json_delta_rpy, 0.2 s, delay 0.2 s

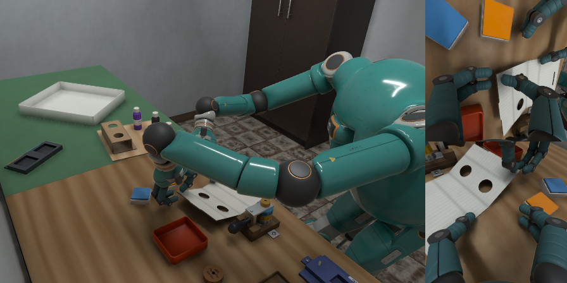R 569 41 22, 12 80 -59, 99 -6 12, 77, tips 0 -46 146, 12 47 147, -12 47 147. L 623 142 36, -16 -33 -93, -80 -51 32, 14, tips 0 16 129, 12 -14 130, -12 -15 130. Base. Camera 598 865 630, -7 -86 -51, -100 5 5

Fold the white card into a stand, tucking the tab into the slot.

{"right": {"position": {"x": -0.4, "y": 0.5, "z": 5.1}, "rotation": {"roll": 0.0, "pitch": 0.0, "yaw": 0.4}, "grip": 0.58, "thumb": {"thumb_x": 0.0, "thumb_y": -1.3, "thumb_z": -0.2}}, "left": {"rotation": {"roll": 0.6, "pitch": 0.4, "yaw": 1.2}, "grip": 0.21, "thumb": {"thumb_x": 0.0, "thumb_y": 8.4, "thumb_z": -0.2}, "index": {"index_x": 0.0, "index_y": -8.7, "index_z": -0.2}, "middle": {"middle_x": 0.0, "middle_y": -8.6, "middle_z": -0.3}}}
